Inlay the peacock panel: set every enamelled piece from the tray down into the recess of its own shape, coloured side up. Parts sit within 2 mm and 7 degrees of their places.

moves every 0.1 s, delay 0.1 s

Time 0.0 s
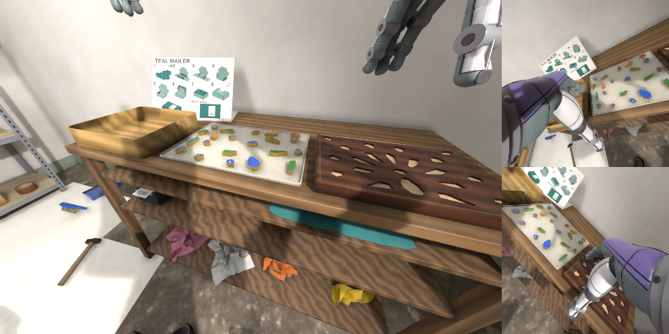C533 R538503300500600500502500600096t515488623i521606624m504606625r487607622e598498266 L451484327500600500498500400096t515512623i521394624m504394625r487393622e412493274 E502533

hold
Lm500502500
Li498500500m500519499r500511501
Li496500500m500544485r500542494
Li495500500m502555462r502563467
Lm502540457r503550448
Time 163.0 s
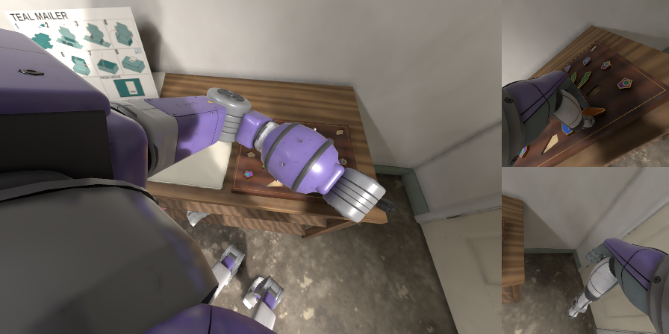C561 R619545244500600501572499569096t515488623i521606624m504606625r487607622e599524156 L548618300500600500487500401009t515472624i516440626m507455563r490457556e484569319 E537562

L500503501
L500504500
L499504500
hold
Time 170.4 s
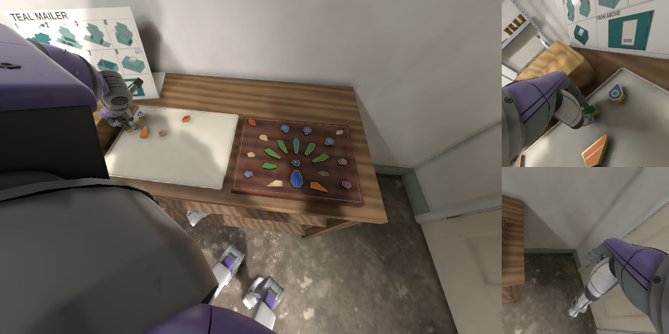C561 R619545244500600501572499569096t515488623i521606624m504606625r487607622e599524156 L381625360500600500596500471006t515469624i516440626m507456573r490460565e391525300 E537562

Lt502481494m500500497r500500497
Lm500500497r500500497
Lm500500497
Lm500500497r500499497
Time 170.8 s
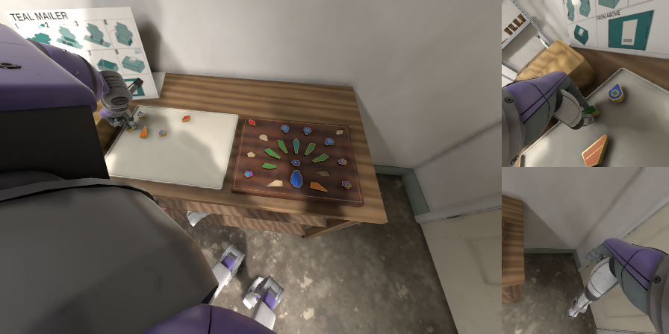C561 R619545244500600501572499569096t515488623i521606624m504606625r487607622e599524156 L381625360500600500596500471005t515469624i516441625m507456569r490460561e391525300 E537562

L500497500
L500489500m500500497r500499497
L503481499500501500500
L510477496500502500500m500500497r500499498
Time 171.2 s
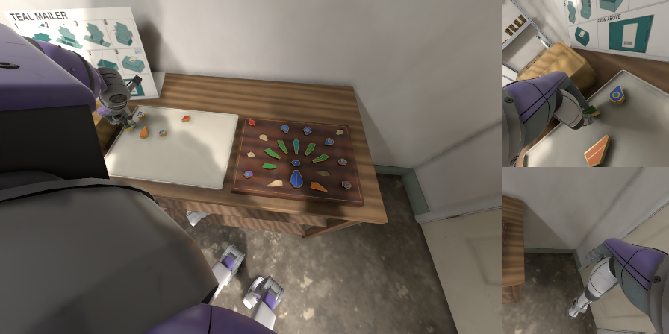C561 R619545244500600500572499569096t515488623i521606624m504606625r487607622e599524156 L381622360500600500596500471005t515469624i516441625m507456566r490459558e390525299 E537562

L521477493500504500500
L534481490500507500500e495495490
L545487488499509500500m500499499r500499499e497499494
L552493486499510500500e501502502
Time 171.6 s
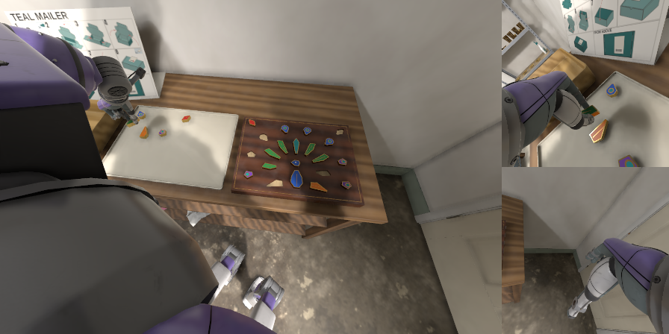C561 R619545244500600500572499569096t515488623i521606624m504606625r487607622e599524156 L392613357500600500593501463005t515469624i516441625m507456564r490458556e388521294 E537562

L556497484500510500500e503504507
L559499483500511499500
L558500483499511499500
L558501483499511500500
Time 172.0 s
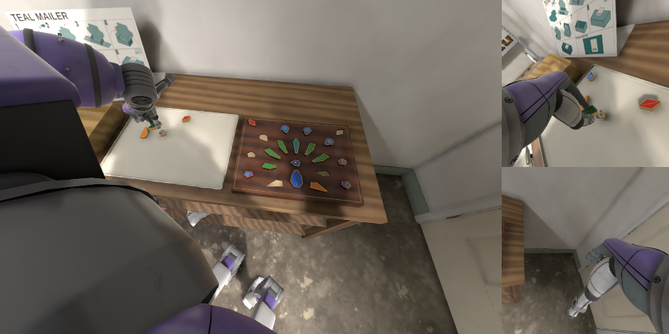C561 R619546244500600500572499569096t515488623i521606624m504606625r487607622e599524156 L416612351500600500586500449006t515469624i516441625m507455563r490457555e389523296 E537562

L557500484500511500500
L557500483500511500500
L557500483500511500500
L558501483499511499500
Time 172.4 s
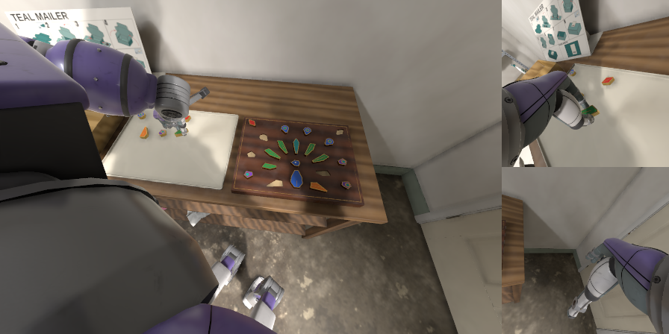C561 R619546244500600500572499569096t515488623i521606624m504606625r487607622e599524156 L441612344499600501577501436006t515469624i516441625m507455563r490457555e396529307 E537562

L557500484499511499500
L558500483500511500500e540522531
L558500483500511500500e546521530
L558500484500511500500e550520527
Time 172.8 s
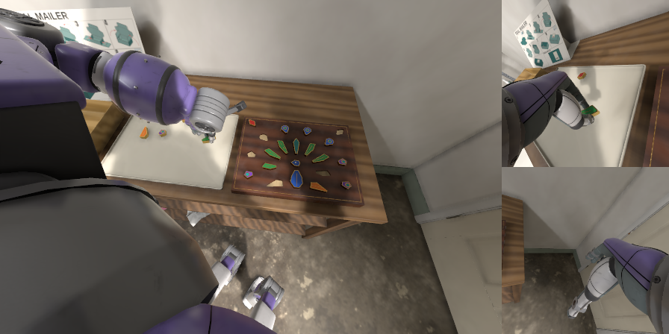C561 R619545244500600500572499569096t515488623i521606624m504606625r487607622e599524156 L466612337500600500565501424006t515469624i516441625m507455563r490457555e410538320 E537562

L558501483499511500500e553520523
L556501483499511500500e554518518
L558500483500511499500e556516514
L558499483500511499500e557514509
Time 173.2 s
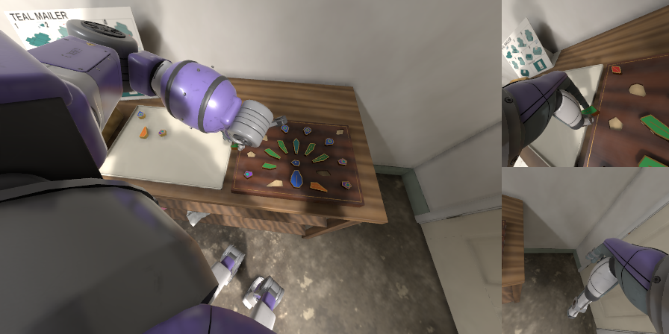C561 R619545244500600500572499569096t515488623i521606624m504606625r487607622e599524156 L491612330500600500552500415006t515469624i516441625m507455563r490457555e432546330 E537562

L557500483500511500500e556512504
L557500483500511500500e558503502
L559500483500512499500e563489502
L557500484500511499500e559487498
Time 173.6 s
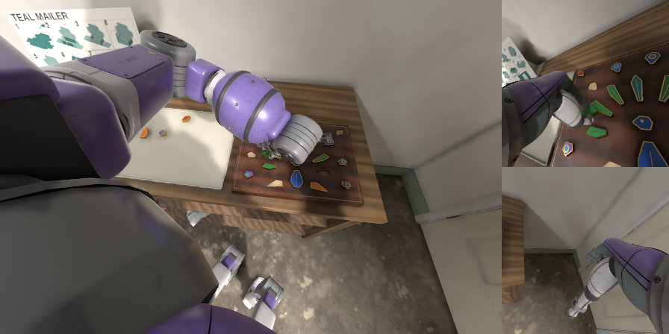C561 R619546244500600500572499569096t515488623i521606624m504606625r487607622e599524156 L516612323499600500537500407006t515469624i516441625m507455563r490457555e458551333 E537562

L557499483500511500500e556488492
L556499483499511500500e553488487
L555501484499511499500e548493484
L548505486500510499500e539500483
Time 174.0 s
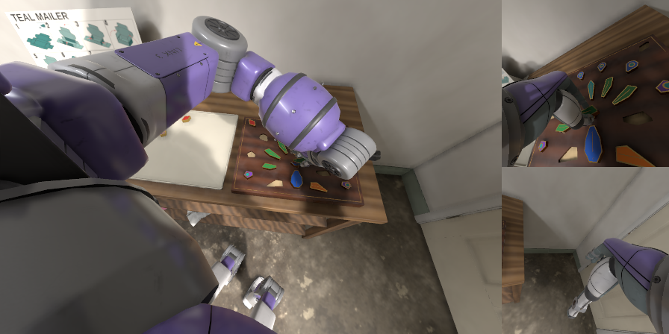C561 R619546244500600500572499569096t515488623i521606624m504606625r487607622e599524156 L540612316499600500522500402006t515469624i516441625m507455563r490457555e482545331 E537562

L540507488500508499500e531503484
L530509491500506499500
L519509495500504499500
L510507498
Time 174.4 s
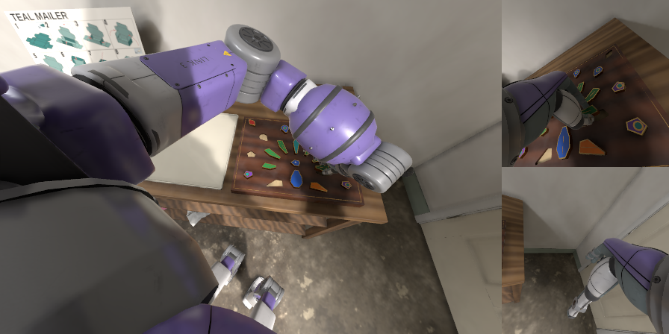C561 R619545244500600500572500569096t515488623i521606624m504606625r487607622e599524156 L555615312500600500512500401006t515469624i516441625m507455563r490457555e496546324 E537562

L503504499
L501502499
L500501500
hold
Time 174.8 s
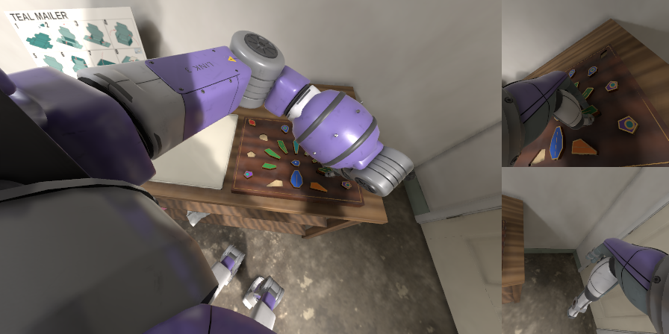C561 R619545244500600501572499569096t515488623i521606624m504606625r487607622e599524156 L557617311500600500510500401006t515469624i516441625m507455563r490457555e498547322 E537562

hold
L500500500
L500501500
L500502500500501501500
L500503500
L500504500500500500500
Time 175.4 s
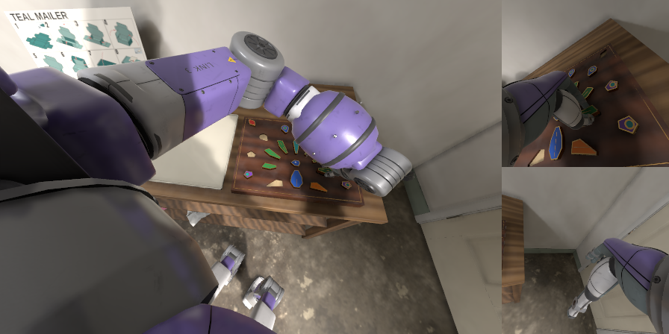C561 R619545244500600501572499569096t515488623i521606624m504606625r487607622e599524156 L557618312500600500510500400006t515469624i516441625m507455563r490457555e498547322 E537562

L500503500
L500503500
hold
Lt503480493i503516494
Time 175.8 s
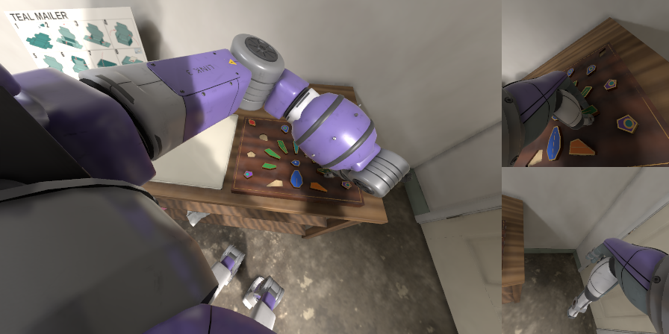C561 R619545244500600501572499569096t515488623i521606624m504606625r487607622e599524156 L557619312500600500510500400006t515469624i516441625m507455563r490457555e498548322 E537562

hold
hold
L500500500t501489497i501510497
L500501500t500498500i500502500
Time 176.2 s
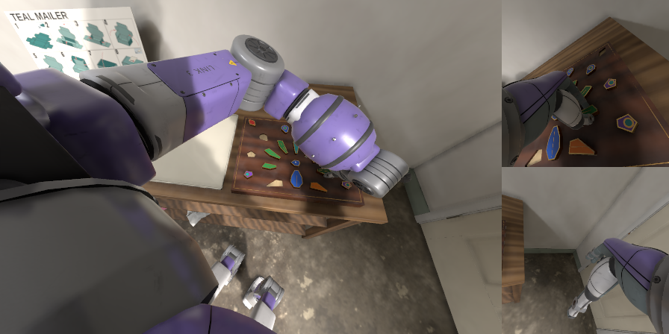C561 R619545244500600501572499569096t515488623i521606624m504606625r487607622e599524156 L557619312500600500510500400005t516468624i516440626m507455563r490457555e498548322 E537562

L500500500t500501500i500499500
L500499500t500501500
L500493501t500502499i500498499
L498488501t500502500i499498500
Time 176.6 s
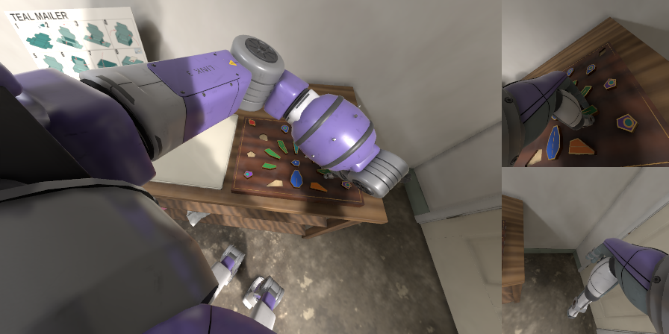C561 R619545244500600501572499569096t515488623i521606624m504606625r487607622e599524156 L557619312500600500510500400009t515470625i516439626m507455563r490457555e498548322 E537562

L492488503500498500500t500507500i499492500m500501503r500501503
L483490507500495500500t500512500i500487500m500502504r500501505
L470492513500492500500t500513500i500485500m499501507r500501506e478493514
L459494516500490500500t500508500i500490500m499500506r500501506e470494517
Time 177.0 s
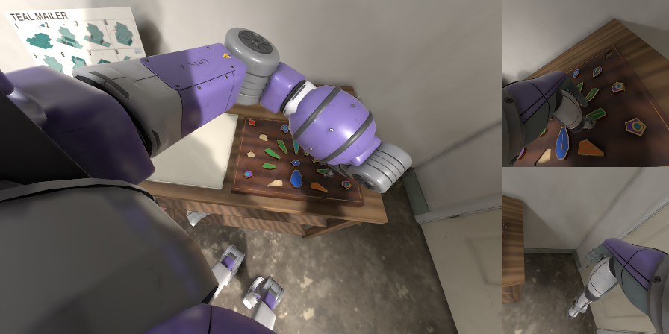C561 R619545244500600501572499569096t515488623i521606624m504606625r487607622e599524156 L554615313500600500513500401018t515477624i515431626m507456566r490458558e495546325 E537562

L451497519500488501500m500500506r500501505e462497518
L446499521500486501500m500500504e456499517
L444499523500485500500r500501502e452497515
L443500523500485500500e450497512
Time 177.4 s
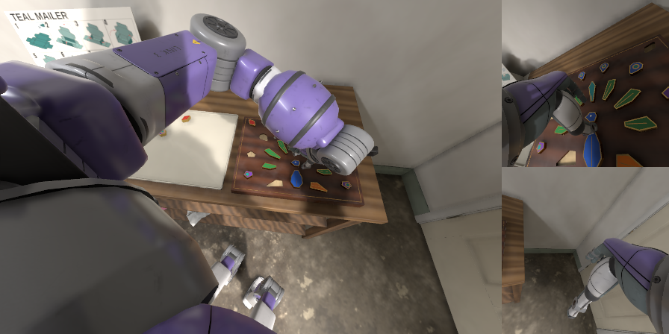C561 R619545244500600501572499569096t515488623i521606624m504606625r487607622e599524156 L534613321500600500530500405031t515485624i515421626m506457573r490459565e479545332 E537562

L444500522500486501500e449496508
L444500522500486501500e448495504
L445500522500486501500e447493501
L443500522500485501500e446492498
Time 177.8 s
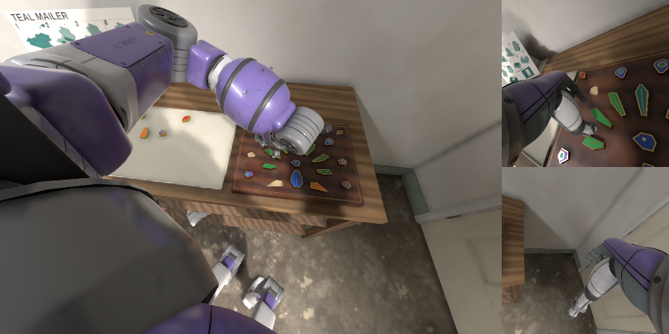C561 R619546244500600501572499569096t515488623i521606624m504606625r487607622e599524156 L510613330500600500549500413031t515485624i515421626m506457574r490460566e457543335 E537562

L445500522500485500500e448491494
L444500523500485500500e447489490
L444500523500486500500
L445500522500486501500
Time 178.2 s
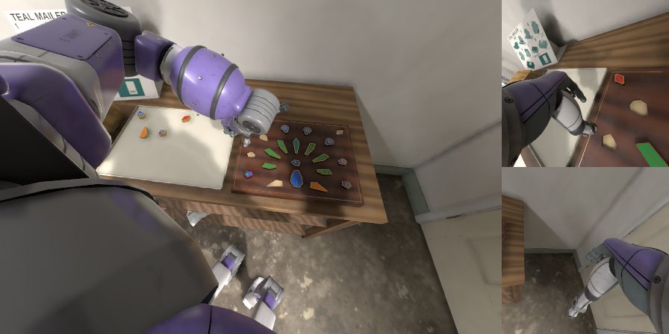C561 R619545244500600501572499569096t515488623i521606624m504606625r487607622e599524156 L488613338500600500565500424031t515485624i515421626m506457574r490460566e434539332 E537562

L444500522500486501500
L444499522500486500500
L443499522500485500500
L445500522500486501500
